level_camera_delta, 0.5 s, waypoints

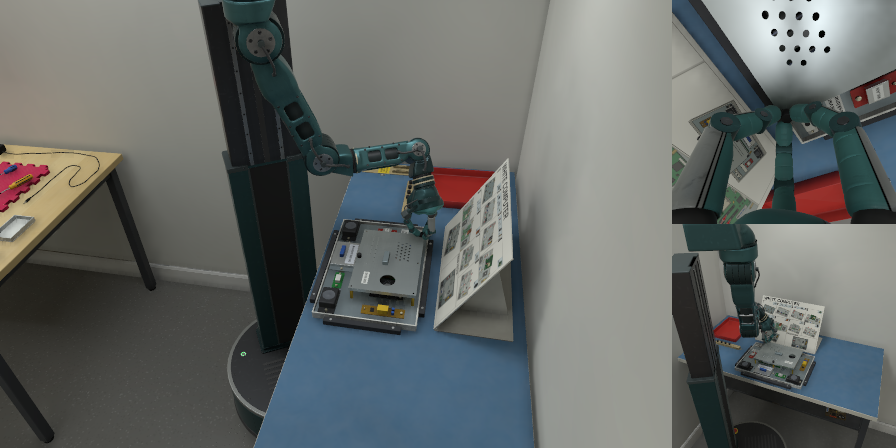R 206 973 1191, 1 100 1, -32 0 95, 9, tips 0 -13 152, 14 8 152, -8 4 149. Base. Camera 1043, -3 62 79, 100 5 0

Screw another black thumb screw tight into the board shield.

R496500498500602501502t500498500i501500500m499500500 B500500500
